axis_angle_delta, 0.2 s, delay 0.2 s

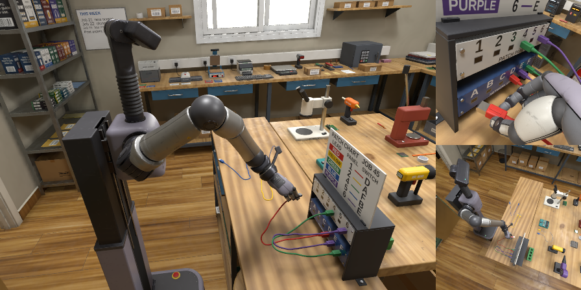R 570 -170 134, 53 17 -83, 31 -95 0, 2, tips 13 29 103, 14 50 104, 5 38 52, -8 36 47. Base. Camera 251 -867 737, 8 88 -47, 99 -11 -4

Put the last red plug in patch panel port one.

position: 1.8 -1.9 3.5; rotation: 0.00 0.03 -1.00 17.4; gripper: 0.0; thumb: 0.1 0.5 -0.1; index: 0.1 -0.5 -0.1; middle: 0.0 0.0 0.0; ring: 0.0 0.0 0.0
base: 0.0 0.0 0.0
